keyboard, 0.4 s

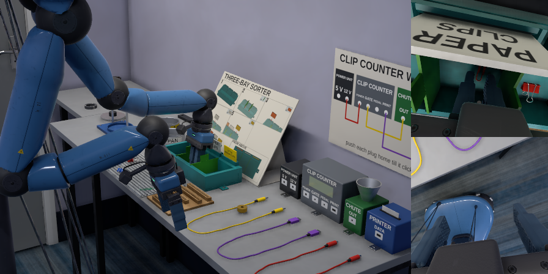R -75 713 1373, 19 98 7, 35 0 -94, 94. L -31 823 1934, -15 98 -9, 53 0 -85, 17. Base. Camera 851, 0 35 94, 100 0 0

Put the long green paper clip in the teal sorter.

L> r34
